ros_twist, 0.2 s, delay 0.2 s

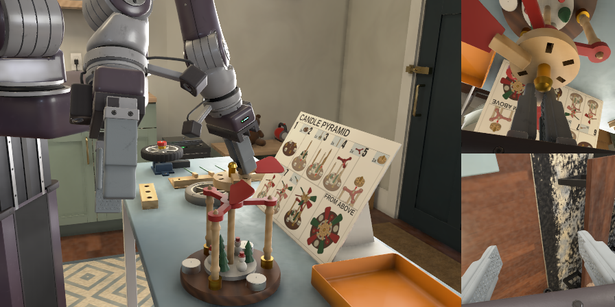R 323 -439 304, 15 -47 -87, 49 -73 48, 94. L 405 -49 233, 27 30 -91, -74 67 0, 11. Base. Camera 512 -824 459, -17 95 -26, 98 18 2

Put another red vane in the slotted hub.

right_twist: {linear: {x: 0.000, y: 0.000, z: 0.000}, angular: {x: 0.00, y: 0.00, z: 0.00}}
right_gripper: {position: 0.094}
left_twist: {linear: {x: 0.000, y: 0.000, z: 0.000}, angular: {x: 0.01, y: -0.04, z: 0.00}}
left_gripper: {position: 0.021}
cmd_vel: {linear: {x: 0.000, y: 0.000}, angular: {z: 0.00}}
